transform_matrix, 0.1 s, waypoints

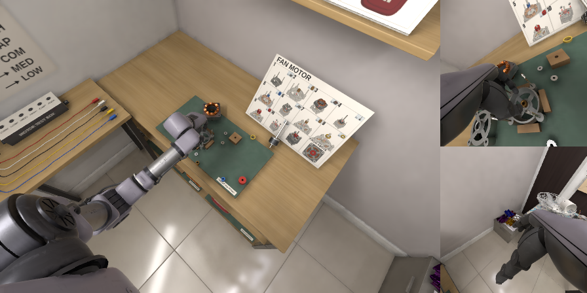R 403 -362 246, 31 13 -94, 38 -92 0, 96, tips 15 -12 123, 26 105 124, 5 106 125, -16 106 122, -40 102 103. L 483 419 66, 0 1 -100, -95 -32 -1, 12, tips 15 -27 124, 22 -65 125, 5 -43 74, -11 -40 66, -27 -38 60. Base. Head 43 63. Camera 206 43 833, 33 31 -89, 68 -73 0
right matrix: 0.869 0.385 0.312 0.403 0.361 -0.923 0.133 -0.362 0.339 -0.003 -0.941 0.246; gripper: 0.096; thumb: 0.015 -0.012 0.123; index: 0.026 0.105 0.124; middle: 0.005 0.106 0.125; ring: -0.016 0.106 0.122; little: -0.040 0.102 0.103
left matrix: 0.320 -0.947 0.004 0.483 -0.947 -0.320 0.007 0.419 -0.005 -0.006 -1.000 0.066; gripper: 0.012; thumb: 0.015 -0.027 0.124; index: 0.022 -0.065 0.125; middle: 0.005 -0.043 0.074; ring: -0.011 -0.040 0.066; little: -0.027 -0.038 0.060
base: 0.000 0.000 0.000
head: 0.754 1.101

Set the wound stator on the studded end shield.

right matrix: 0.871 0.384 0.307 0.403 0.359 -0.923 0.139 -0.362 0.336 -0.011 -0.942 0.247
left matrix: 0.319 -0.948 0.002 0.483 -0.948 -0.319 0.005 0.419 -0.004 -0.004 -1.000 0.122; thumb: 0.015 -0.026 0.124; ring: -0.011 -0.041 0.065
head: 0.750 1.101
